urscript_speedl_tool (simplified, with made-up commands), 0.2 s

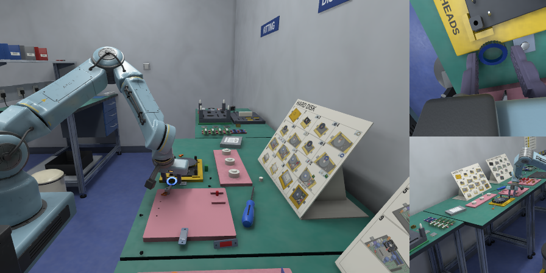R -133 375 754, -2 90 43, 99 6 -9, 40. Base. Camera 1219, 0 29 96, 100 0 0

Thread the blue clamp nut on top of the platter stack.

speedl(in_tool([-0.001, 0.003, 0.013, 0.01, 0.00, -0.02]), a=5)
rq_move(128)
set_base([0.000, 0.000, 0.00])
